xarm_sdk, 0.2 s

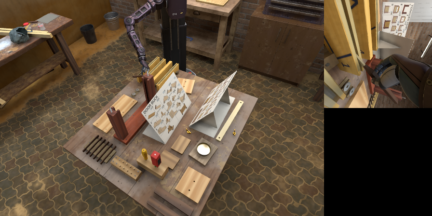R 570 -407 118, 55 -53 -65, 70 72 1, 9, tips 13 29 104, 20 51 105, 5 51 105, -8 35 48, -16 30 49. Base. Camera 1883 -404 1232, -64 6 -77, 18 98 -8
arm.set_servo_cartesian([569.6, -406.6, 118.2, 178.7, 49.8, 134.8])
arm.set_gripper_position(96)
arm.move_thumb(12.7, 29.2, 104.0)
arm.move_index(20.1, 50.6, 105.2)
arm.move_middle(5.0, 51.0, 105.1)
arm.move_ring(-8.1, 34.9, 47.8)
arm.move_little(-15.8, 29.7, 48.8)
base.move(0.0, 0.0, 0.0)

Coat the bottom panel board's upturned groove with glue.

arm.set_servo_cartesian([594.5, -431.7, 118.7, 178.8, 50.0, 134.7])
arm.set_gripper_position(0)
arm.move_thumb(14.7, 45.0, 98.1)
arm.move_index(18.7, 42.6, 102.5)
arm.move_middle(4.9, 43.4, 101.9)
arm.move_ring(-8.2, 34.7, 47.7)
arm.move_little(-15.0, 29.8, 48.9)
base.move(-0.1, -0.2, 0.0)
